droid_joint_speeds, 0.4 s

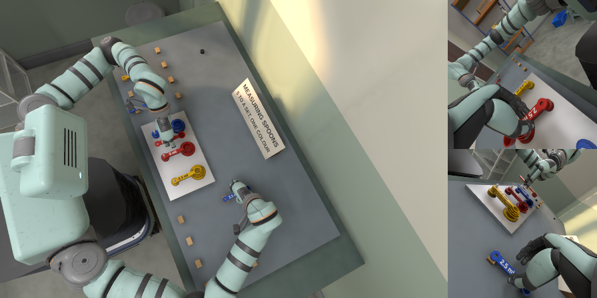R joints 94 72 -54 84 -88 94 95, 618 -218 52, 0 0 -100, 0 100 0, 25, tips 12 20 105, 18 58 105, 4 58 106. L joints 96 56 -41 117 -106 93 145, 478 35 103, 0 1 -100, 1 100 1, 9, tips 12 -27 104, 17 -49 105, 4 -50 105. Torso joints 52. Base. Camera 478 -265 898, 19 24 -95, 90 -42 8

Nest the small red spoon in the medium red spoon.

[0.00, -0.01, 0.00, -0.01, 0.00, 0.00, 0.00, 0.68, 0.000, 0.000, 0.000, 0.000, 0.000, 0.000, 0.000, 0.000, 0.000, 0.05, -0.20, -0.13, -0.09, -0.14, -0.06, 0.11, 1.00, 0.000, 0.000, 0.000, 0.000, 0.000, 0.000, 0.000, 0.000, 0.000, 0.000, 0.000, 0.000, 0.000]
